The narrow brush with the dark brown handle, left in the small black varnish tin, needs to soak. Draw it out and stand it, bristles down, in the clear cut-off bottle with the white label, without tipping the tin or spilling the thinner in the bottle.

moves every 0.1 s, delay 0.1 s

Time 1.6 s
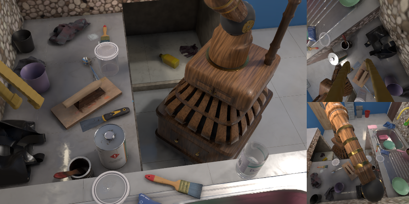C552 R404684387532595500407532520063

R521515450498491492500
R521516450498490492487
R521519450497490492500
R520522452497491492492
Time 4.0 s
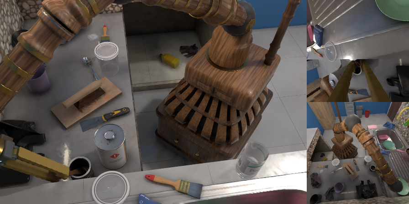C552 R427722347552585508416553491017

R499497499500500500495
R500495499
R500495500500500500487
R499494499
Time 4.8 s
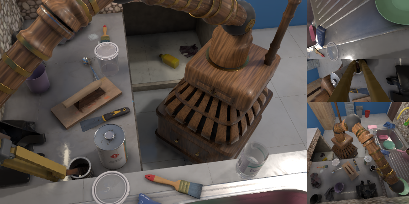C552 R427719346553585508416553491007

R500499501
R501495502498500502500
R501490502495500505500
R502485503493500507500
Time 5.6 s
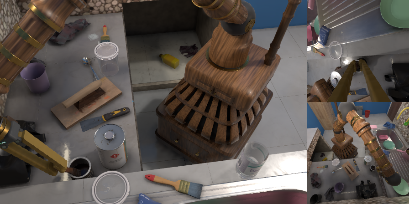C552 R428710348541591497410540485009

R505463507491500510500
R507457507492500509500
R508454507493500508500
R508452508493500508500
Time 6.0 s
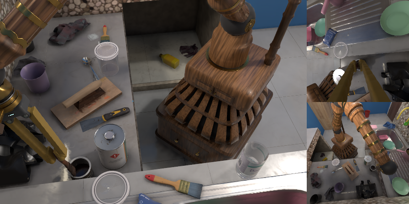C552 R431694351528595485405525481009

R509452508493500508500
R513453508493500507500
R520455507494500506500
R530461504495500505500
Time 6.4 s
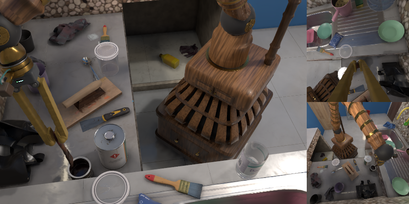C552 R436674354517595475403512479008

R539468502496500504500
R546476500
R551482499499500501500
R553486499
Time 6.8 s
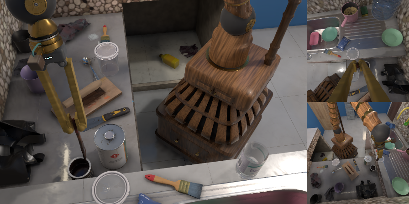C552 R453662355512595471402506479007

R553486499499499500500
R553486498499499500500
R553485498499500500500
R553486499499500500500
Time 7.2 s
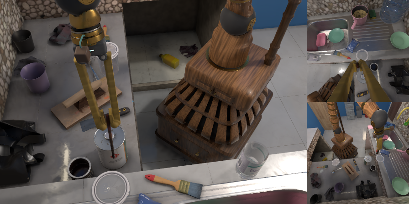C552 R476656353510595469402503479007

R553486499
R553486498499499500500
R553486498
R553485499498500500500
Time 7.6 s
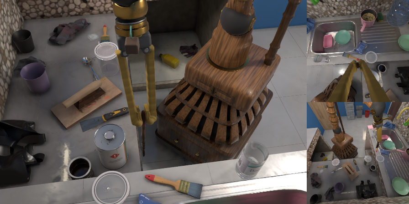C552 R498650352508595468402501479007

R553486499
R553486499
R552487498499499499500
R553488498
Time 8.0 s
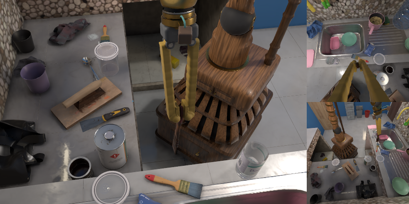C552 R521644351507594467402500479007

R554490498499499500500
R554492498
R554494498499500499500
R554496497
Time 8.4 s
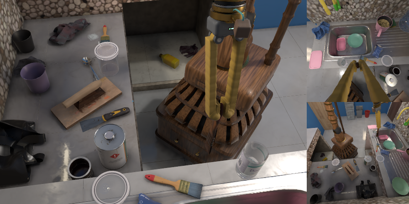C552 R544641350505594466402498479007

R554500497
R552503497
R547503497
R536503498
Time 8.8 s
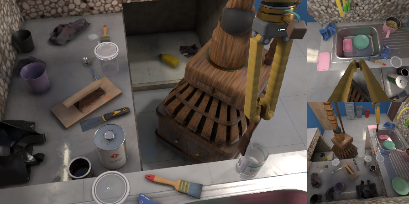C552 R566641348505594465402497479007

R524503498
R512501499
hold
hold
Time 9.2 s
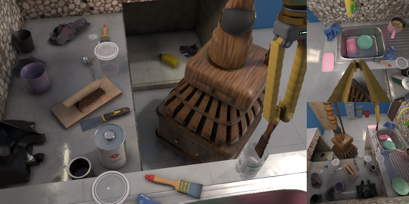C552 R575641348506594465402499479007

hold
R500501500503500499500
R500504501506500498500
R501515501508500498500
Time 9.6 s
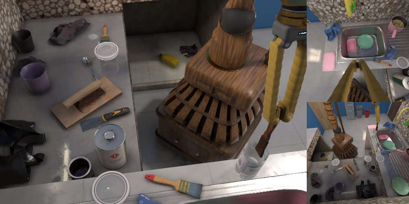C552 R575642348508594468402501479007

R501525501508500498500
R500538500506500498500
R500545500
R500549500
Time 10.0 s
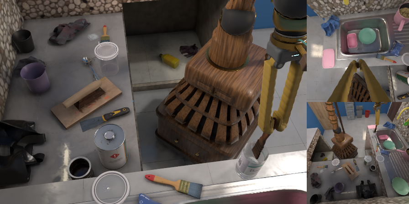C552 R575655348511597477402506479007

R500547501
R500543501
R500537500
R500527500
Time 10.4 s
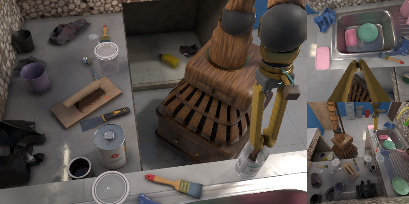C552 R575674348511597477402506479007

R500517501
R500507501
R500502500
hold
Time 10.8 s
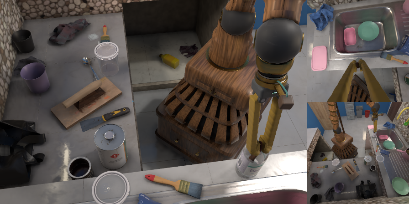C552 R575680348510597477402506479007

hold
R500500500500500500531
hold
hold
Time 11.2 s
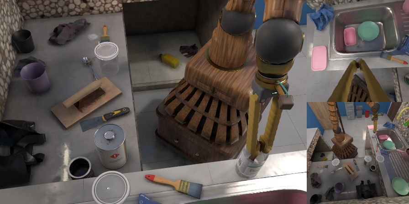C552 R575680348510597477402505479007

hold
hold
hold
hold
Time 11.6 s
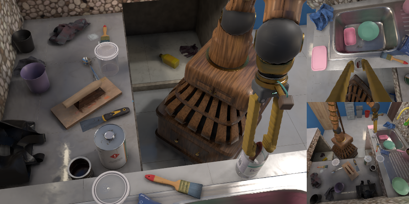C552 R575681348510597477402506479037

hold
R500498500500500500505
R500491500
R500482500500500500516
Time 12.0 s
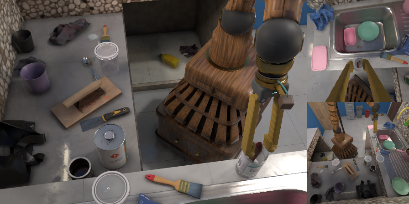C552 R575680348510597477402506479039

R500469500
R500459500500500500525
R500455500
R500457500500500500514
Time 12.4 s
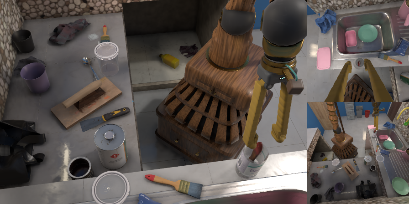C552 R575666348510597476402505479059

R500466500
R500478500
R500489500
hold
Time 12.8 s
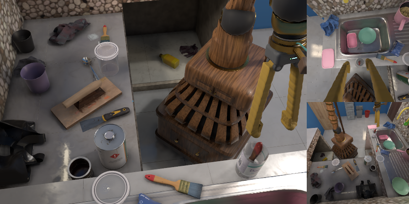C552 R575653348510597476402505479069

hold
hold
hold
hold
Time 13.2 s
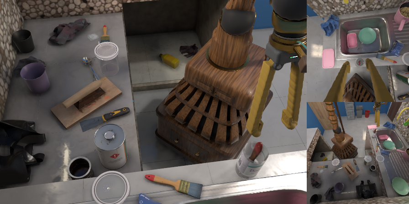C552 R575653348510597476402505479069

hold
hold
hold
hold
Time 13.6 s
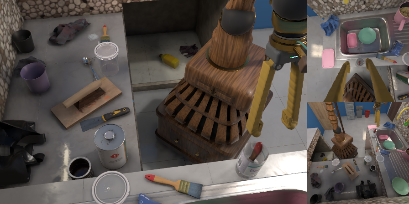C552 R575653348510597476402505479069

hold
hold
hold
hold
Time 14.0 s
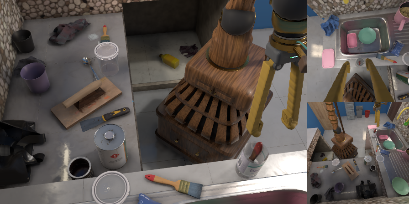C552 R575653348510597476402505479069

hold
hold
hold
hold
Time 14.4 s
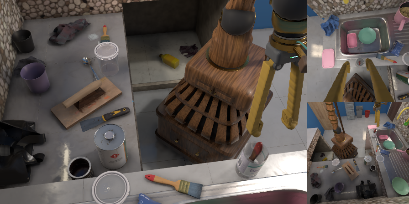C552 R575653348510597476402505479069

done
